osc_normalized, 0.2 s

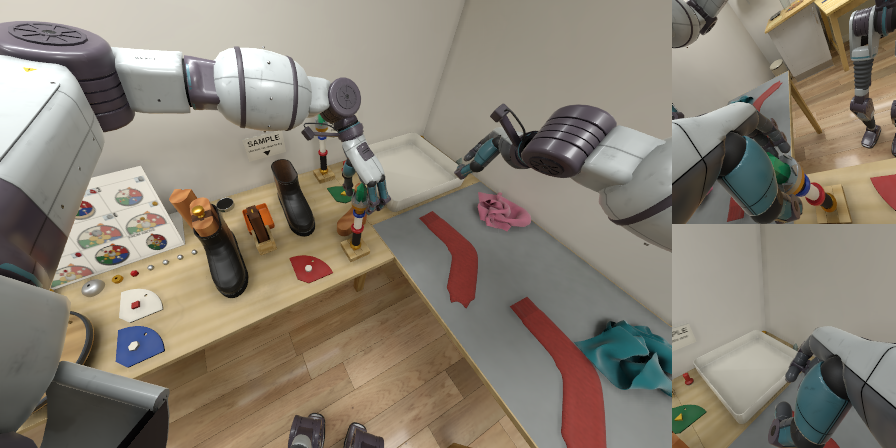R 702 -210 1120, 25 43 -87, 89 -45 4, 18, tips 24 31 133, 25 85 135, 9 55 93. L 616 38 1032, 2 1 -100, 56 83 1, 64, tips 21 -15 153, 34 -99 155, 9 -99 155. Base. Camera 146 15 1504, 61 12 -78, 20 -98 0

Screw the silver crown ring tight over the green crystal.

[0.000, 0.000, 0.000, 0.000, 0.000, 0.000, 0.69, 0.000, 0.000, 0.000, 0.000, 0.000, 0.000, 0.000, 0.000, 0.000, -0.001, 0.001, 0.038, 0.000, 0.000, 0.000, -0.05, 0.001, -0.006, 0.000, 0.000, 0.000, 0.000, 0.000, 0.000, 0.000, 0.000, 0.000, 0.000]
